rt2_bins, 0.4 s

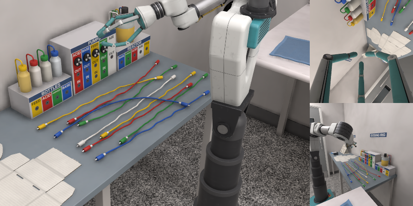R 518 -92 1126, 61 71 -34, -79 56 -25, 28, tips 0 -20 199, 18 10 200, -18 10 200. Base. Camera -275 1092 1795, 37 -75 -55, -89 -46 3

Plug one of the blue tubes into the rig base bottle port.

0 156 113 80 74 145 110 214 128 128 128 128 128 128 128 128 128 128 128 128
